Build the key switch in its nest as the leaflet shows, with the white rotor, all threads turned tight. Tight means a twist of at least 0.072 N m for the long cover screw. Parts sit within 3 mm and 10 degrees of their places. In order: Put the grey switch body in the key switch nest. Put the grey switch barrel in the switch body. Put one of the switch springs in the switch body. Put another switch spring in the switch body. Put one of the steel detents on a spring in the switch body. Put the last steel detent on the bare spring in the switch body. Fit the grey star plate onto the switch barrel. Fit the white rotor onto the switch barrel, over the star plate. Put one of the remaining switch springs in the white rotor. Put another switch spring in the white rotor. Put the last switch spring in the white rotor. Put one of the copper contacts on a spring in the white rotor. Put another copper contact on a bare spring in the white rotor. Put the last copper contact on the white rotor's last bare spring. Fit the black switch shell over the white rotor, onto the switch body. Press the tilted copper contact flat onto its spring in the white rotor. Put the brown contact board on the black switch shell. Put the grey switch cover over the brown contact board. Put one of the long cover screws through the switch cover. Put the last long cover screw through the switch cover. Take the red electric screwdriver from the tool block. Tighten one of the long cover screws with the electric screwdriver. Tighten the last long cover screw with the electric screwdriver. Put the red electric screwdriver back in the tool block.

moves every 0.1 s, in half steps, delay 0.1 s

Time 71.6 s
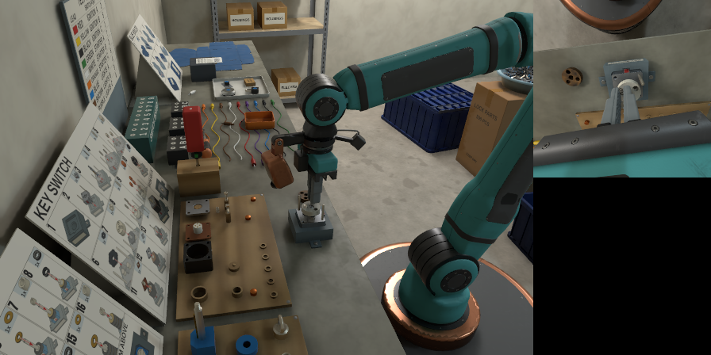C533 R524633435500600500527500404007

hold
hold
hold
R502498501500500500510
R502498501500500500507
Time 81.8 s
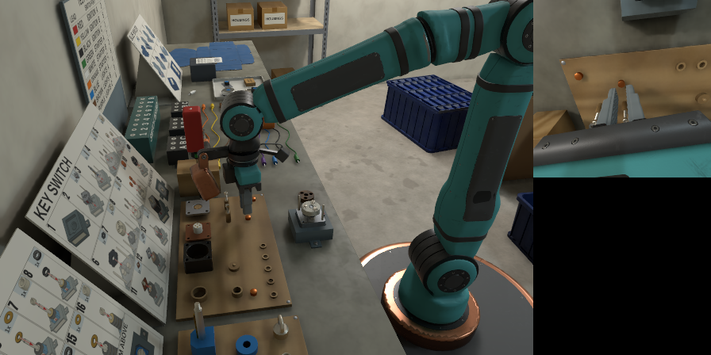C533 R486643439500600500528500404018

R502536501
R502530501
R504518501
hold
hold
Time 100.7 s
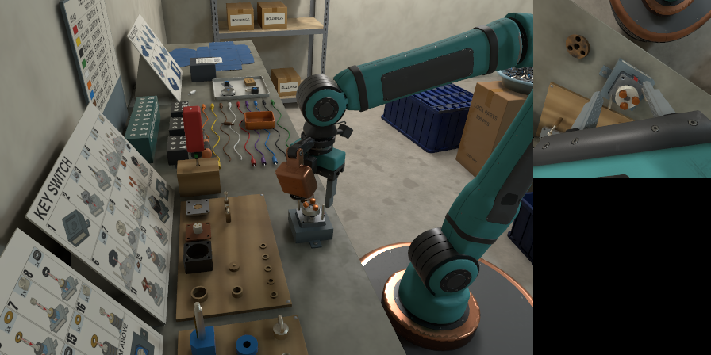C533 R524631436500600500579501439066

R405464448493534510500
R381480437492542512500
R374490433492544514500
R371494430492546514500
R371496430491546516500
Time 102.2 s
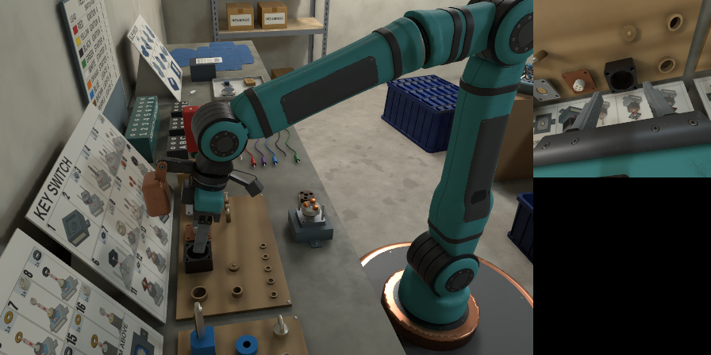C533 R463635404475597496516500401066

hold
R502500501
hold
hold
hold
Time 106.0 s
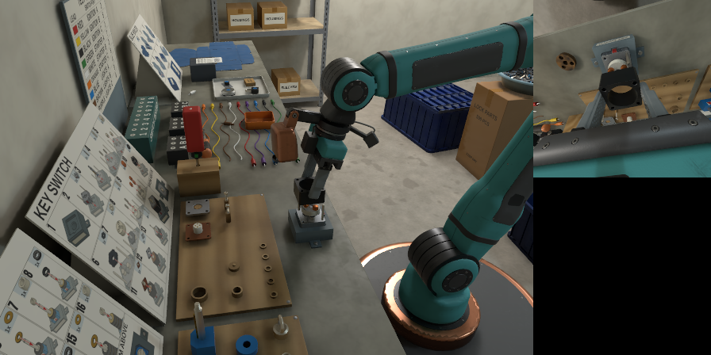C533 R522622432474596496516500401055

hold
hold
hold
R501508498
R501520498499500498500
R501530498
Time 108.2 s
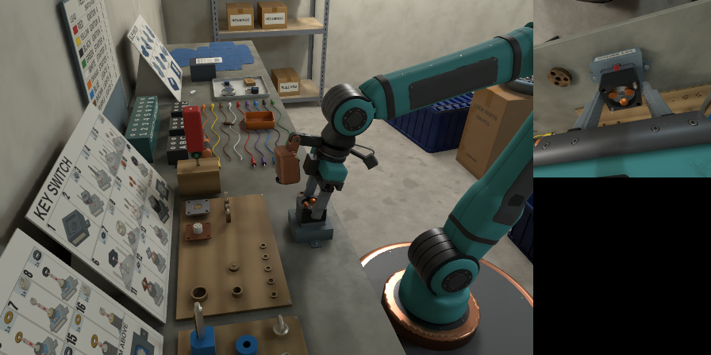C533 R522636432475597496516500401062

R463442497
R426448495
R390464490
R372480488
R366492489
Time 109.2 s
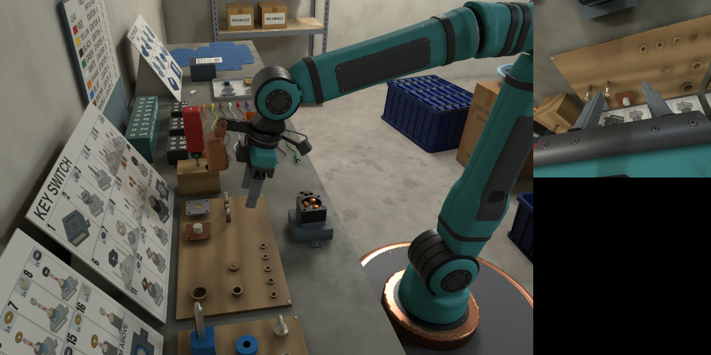C533 R482626428475597496516500401062

R384524490
R398538490
R427554493
R456556495
R480542498
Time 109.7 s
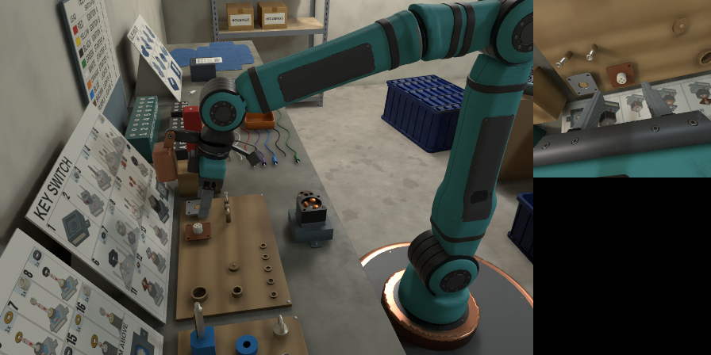C533 R461633426476597496516500401062

hold
hold
hold
R502498499499500502500
hold
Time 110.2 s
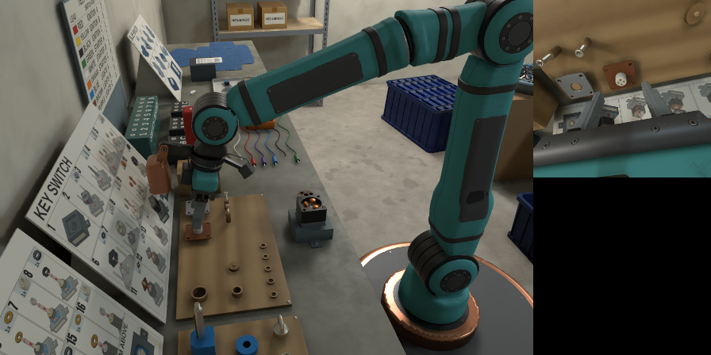C533 R459637426475597496516500401062

hold
R502496501
R502508501502502501468
R502528501
R502544501
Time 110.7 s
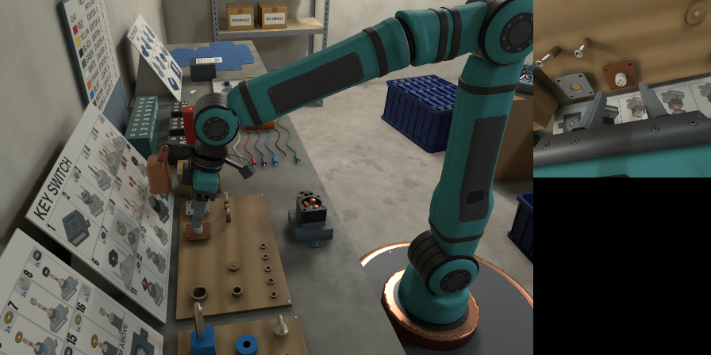C533 R459639426474597496515500401032

R502546499
R502534501
R504518499
R502506501
hold
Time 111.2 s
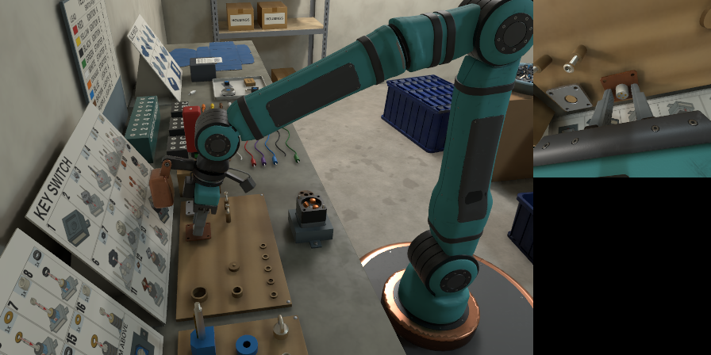C533 R459645426474597497515501401030

hold
R502498501500500500470
hold
hold
hold
R502484499
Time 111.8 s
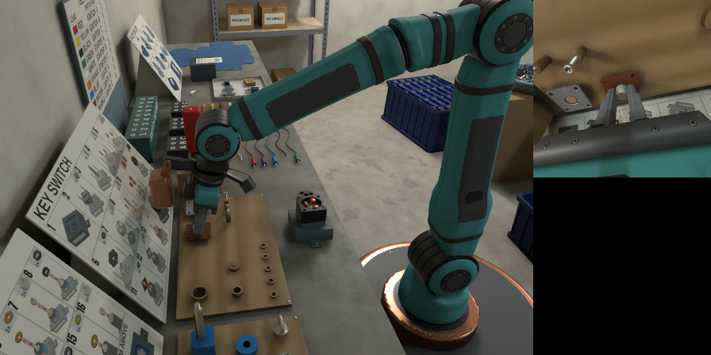C533 R459646426474597497515500401019

R502462499
R509430498
R520402502
R545392503
R574398505
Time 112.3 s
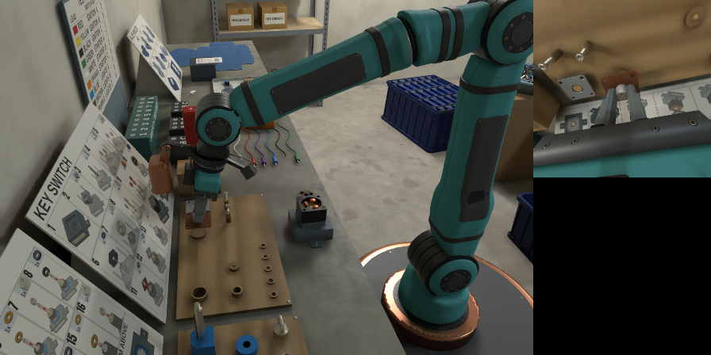C533 R461635426474597497515500401019

R602424508
R620452511
R632474513
R634488511
R638496513
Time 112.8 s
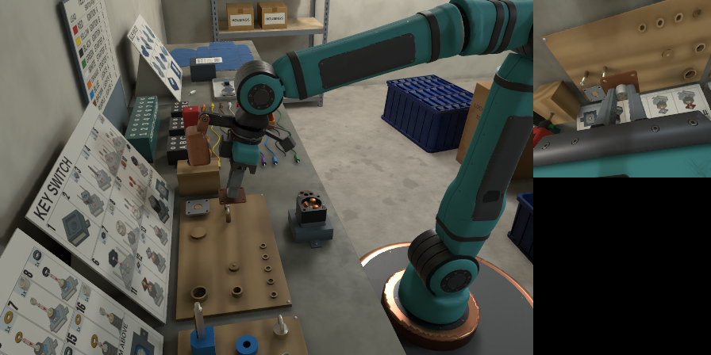C533 R485622428474596497515501401019

R638498513
R638498514
R636498512
R626498511
R608500510
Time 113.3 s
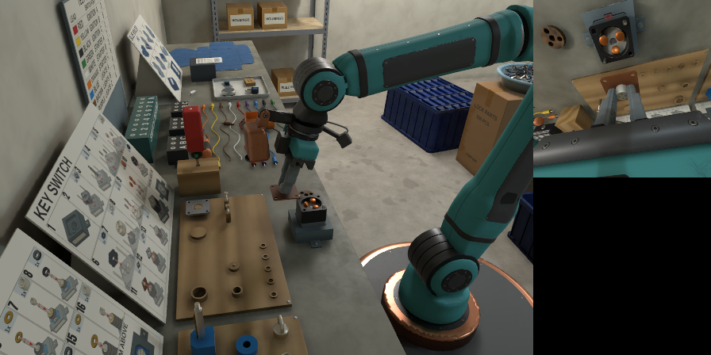C533 R512622431474596497515501401019

R577500509
R544500505
hold
hold
R500498500
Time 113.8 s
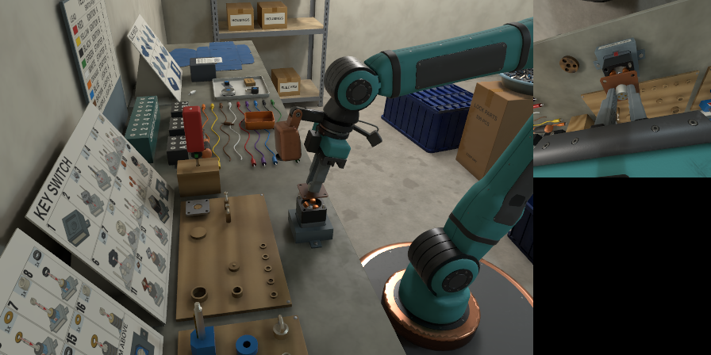C533 R522622432474597497515501401019

hold
R498498499
R482498497
R466498496
R452498494
R450498493
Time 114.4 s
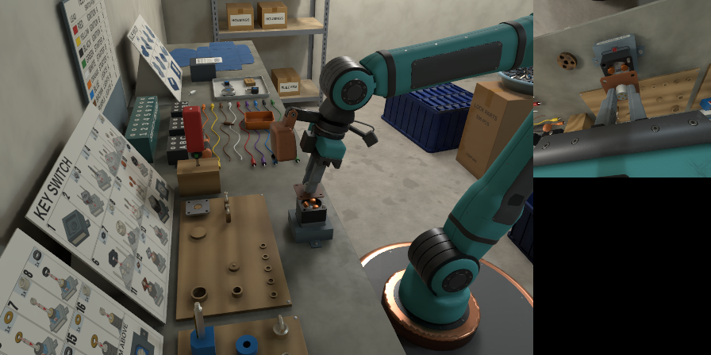C533 R518622431474597497515501401019

R466498496
R482498497
hold
hold
hold
R473498500
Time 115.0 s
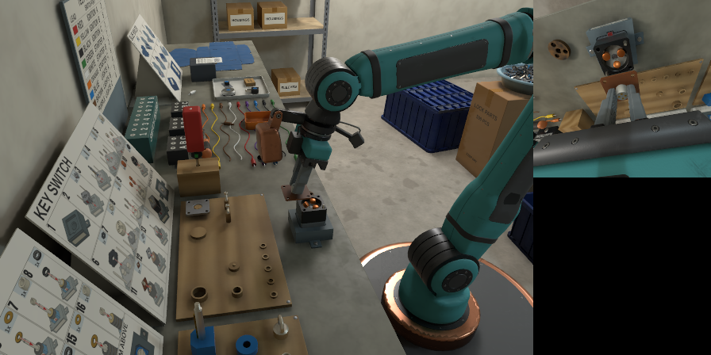C533 R513622430474597497515501401019

R440498497
R402498493
R380500491
R366498489
R361498489
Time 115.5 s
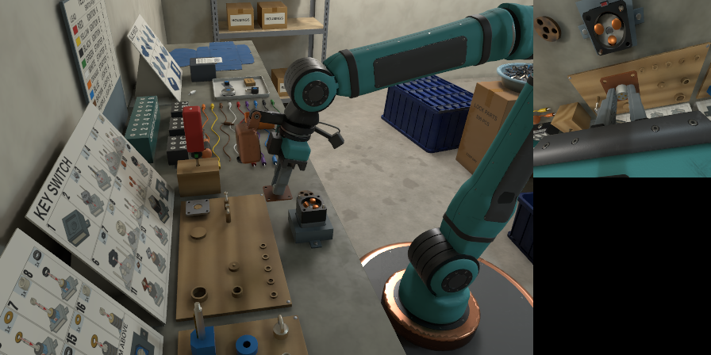C533 R498622429475597497515500401019

R363500490
R367506491
R377524492
R390544492
R414566493
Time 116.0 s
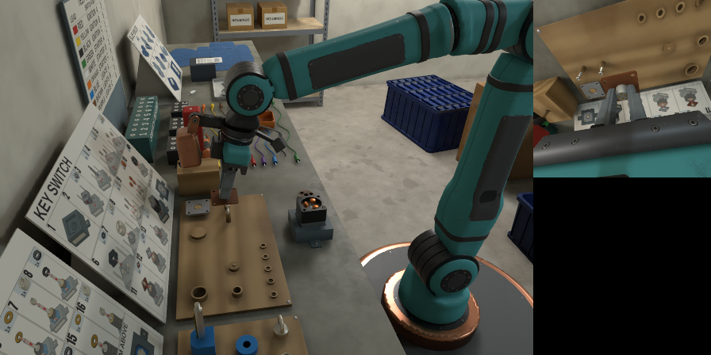C533 R470624427475597497515500401019

R437580494
R463586497
R482582499
R496566501
R500544500
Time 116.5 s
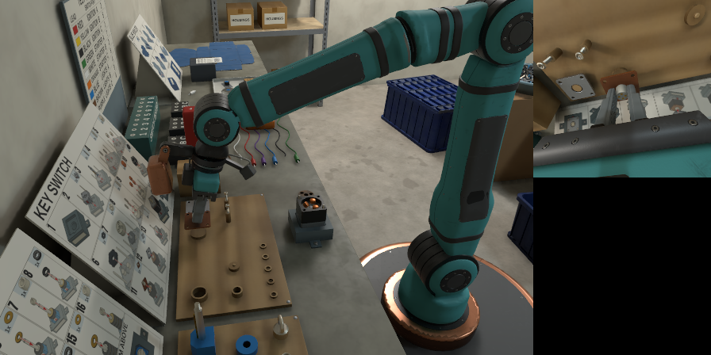C533 R459641426475597497515500401019

R502524499
hold
hold
hold
hold
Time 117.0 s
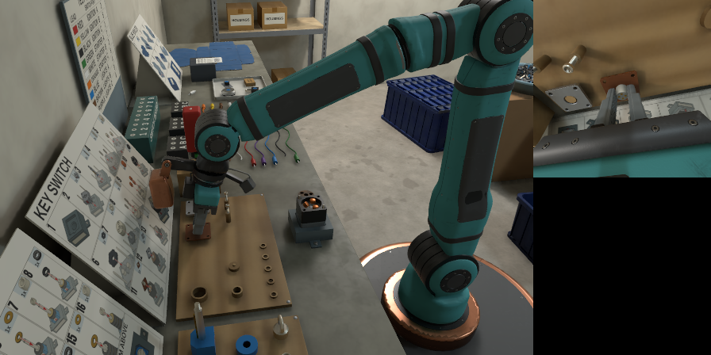C533 R459645426474597497515500401019

R502498501500500500515
hold
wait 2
R502484501
R502462501
R510438501500506500500
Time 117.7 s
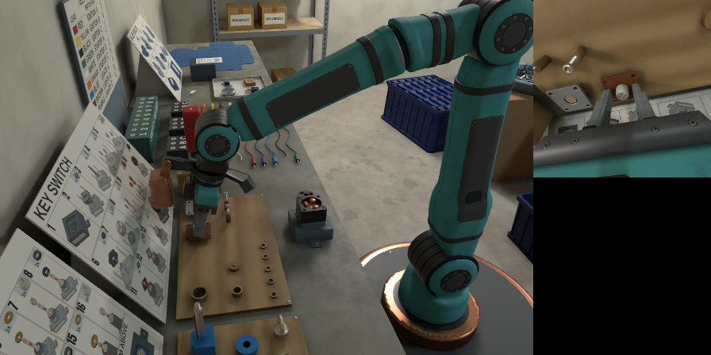C533 R459645426475597497515500401034

R525424501498518499500
R539430503497530497500
R549444504495538494500
R555464506495542494500
R557476507495544494500
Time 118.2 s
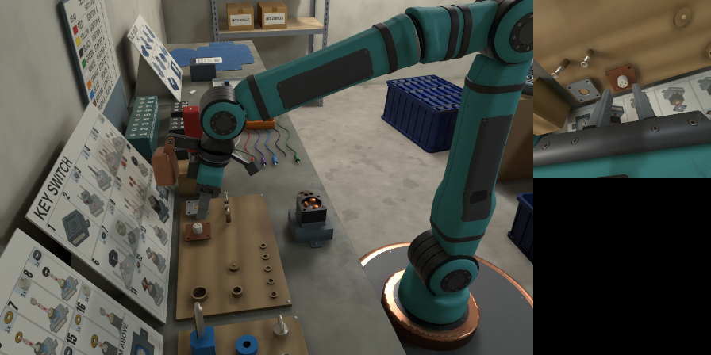C533 R465632426476597499499498400034

R559484505493546494500
R558488507494546492500
R559492505494546492500
R558496507496546493500
R559496505495546494500
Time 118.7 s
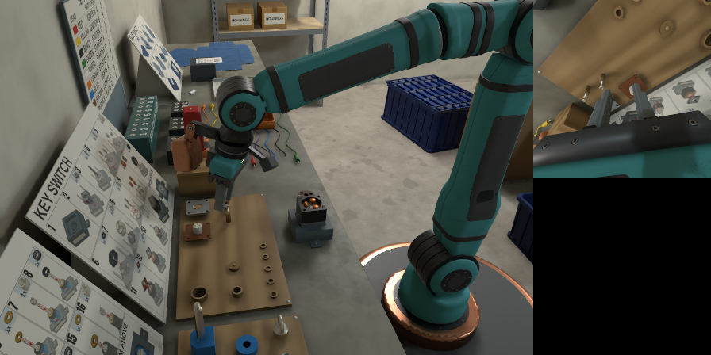C533 R475630428480598502470495405034

R559498505495546494500
R559498505494546492500
R559498505494546492500
R559498505494546492500
R560498503495546494500
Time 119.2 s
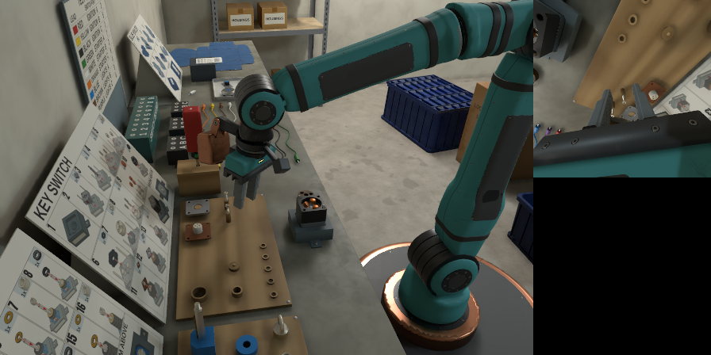C533 R487630429485599504440494420034

R560498503495546494500
R557498505495546494500
R559498505494546492500
R559500505494546492500
R559498505494546492500
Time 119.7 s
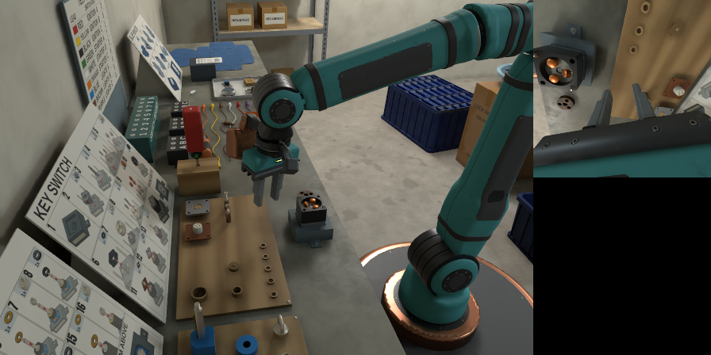C533 R500630430492600504415495447034

R559498505496546493500
R559498505496546493500
R558498503495546494500
R553498504495544494500
R549500502495538494500
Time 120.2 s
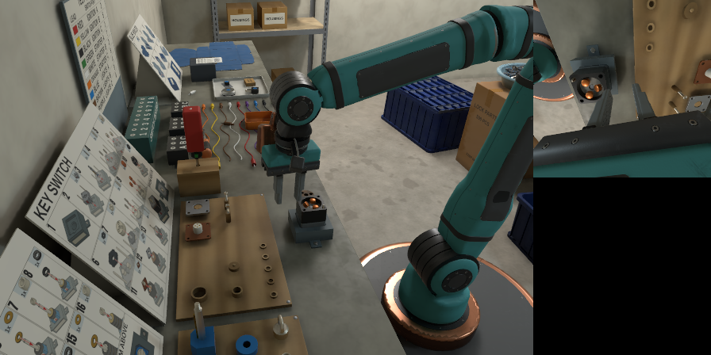C533 R511630431497600502403497478034

R537498503495528494500
R522498503
R510498501
hold
hold
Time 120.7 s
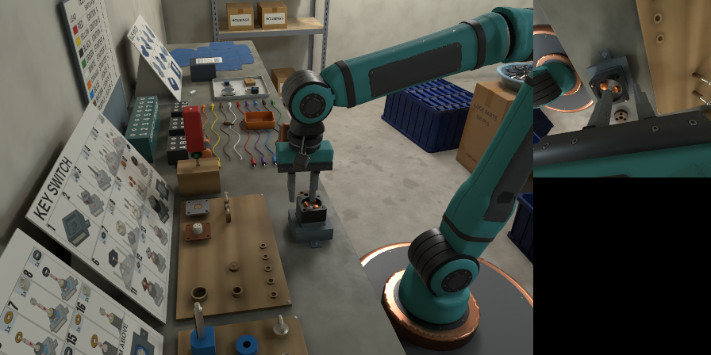C533 R517630431500600500400500493034

R500504500
R500508500
R498512499
R498510499502502501500
R498508499
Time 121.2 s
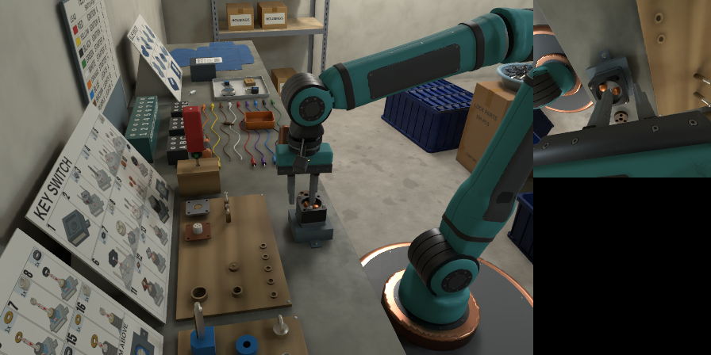C533 R517632431500600500400500493034

R496504501
R494500500500500500500
R494498500
R494498500
R494498500
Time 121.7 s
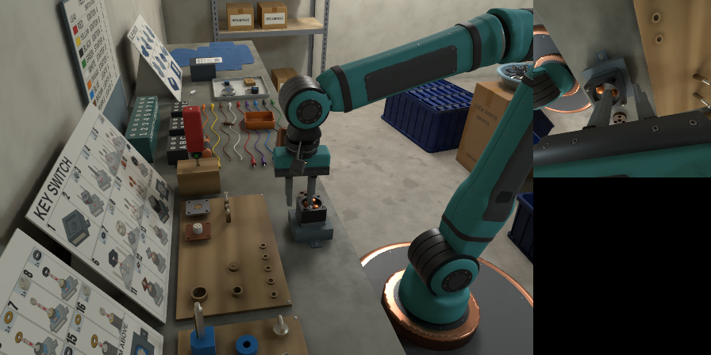C533 R515632431500600501400500494034

hold
hold
hold
hold
hold
